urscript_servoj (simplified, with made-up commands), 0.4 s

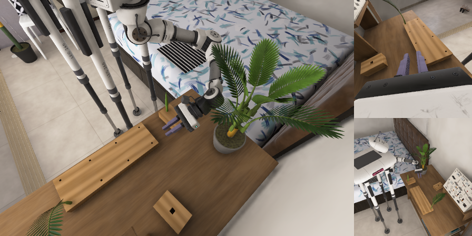R joints -49 73 96 118 -129 -59 69, 543 -262 172, -48 -76 -43, -84 54 0, 19. Torso joints 673. Base. Camera 719 -505 754, -25 46 -85, 86 50 2
servoj([-0.8476, 1.2674, 1.6779, 2.0509, -2.2589, -1.0224, 1.2065])
rq_move(211)
set_torso([0.673])
set_base([0.000, 0.000, 0.0000])

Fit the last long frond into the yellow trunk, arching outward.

servoj([-0.5602, 1.2342, 1.7126, 1.9678, -2.1857, -0.9220, 1.1801])
set_torso([0.674])
set_base([0.000, 0.000, -0.0004])
